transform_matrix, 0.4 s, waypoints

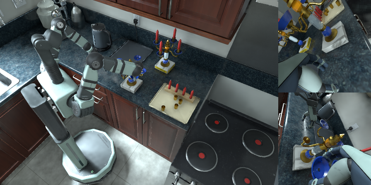R 480 -188 238, 0 -1 -100, 53 85 -1, 47, tips 12 5 105, 20 64 105, 5 64 105, -8 35 50. L 461 108 89, 1 1 -100, -76 65 0, 45, tips 13 -11 104, 20 -68 105, 5 -68 105, -8 -34 56. Base. Camera -92 -902 1212, 40 47 -78, 75 -66 -1
right matrix: -0.849 0.529 0.000 0.480 0.529 0.849 -0.007 -0.188 -0.004 -0.006 -1.000 0.238; gripper: 0.047; thumb: 0.012 0.005 0.105; index: 0.020 0.064 0.105; middle: 0.005 0.064 0.105; ring: -0.008 0.035 0.050
left matrix: -0.653 -0.757 0.011 0.461 -0.757 0.653 0.010 0.108 -0.015 -0.001 -1.000 0.089; gripper: 0.045; thumb: 0.013 -0.011 0.104; index: 0.020 -0.068 0.105; middle: 0.005 -0.068 0.105; ring: -0.008 -0.034 0.056
base: 0.000 0.000 0.000

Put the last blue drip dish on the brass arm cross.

right matrix: -0.956 0.294 0.000 0.459 0.294 0.956 0.000 -0.119 0.000 0.000 -1.000 0.257; gripper: 0.032; thumb: 0.013 0.009 0.105; index: 0.020 0.063 0.105; middle: 0.005 0.061 0.104
left matrix: -0.653 -0.757 0.011 0.460 -0.757 0.653 0.011 0.109 -0.015 -0.001 -1.000 0.089; thumb: 0.013 -0.010 0.104
